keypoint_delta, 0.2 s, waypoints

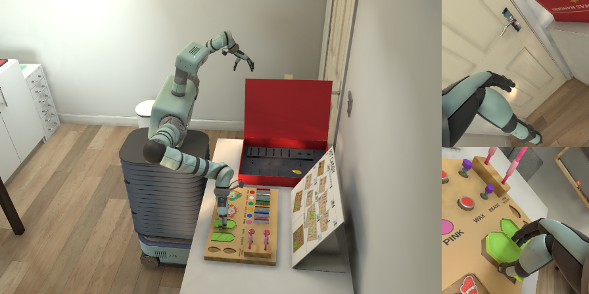R -35 1220 1149, 0 100 0, -13 0 -99, 41, tips 12 12 104, 18 66 105, 3 66 105. L 86 1019 2127, 0 100 0, -99 0 14, 81, tips 13 11 103, 18 -89 104, 4 -89 105. Base. Camera 1266, -2 59 81, 100 4 0

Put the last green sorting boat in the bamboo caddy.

R500505500497499485501499514t501507499i500496499m500498499 L500500500501500500501500500t500500500i499499500m500500500 B500500500
